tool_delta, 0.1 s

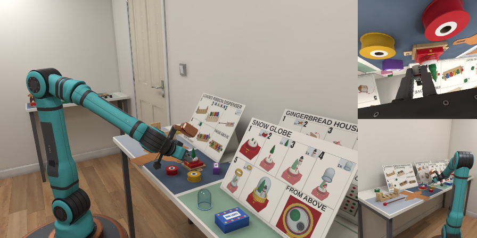R 19 476 1081, 58 61 54, -69 1 73, 15. Camera 1366, -1 26 96, 100 4 0

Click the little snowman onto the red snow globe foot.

R471512523469498478485
